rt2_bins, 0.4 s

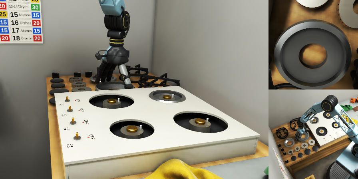R 734 167 39, 0 2 -100, 0 100 2, 152, tips 0 -103 169, 30 102 171, 0 102 171, -30 102 172. Camera 110 -737 365, 60 74 -30, 78 -62 4

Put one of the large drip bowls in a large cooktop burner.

0 128 128 127 128 128 128 0 128 127 128 128 116 132 128 126 130 128 116 132
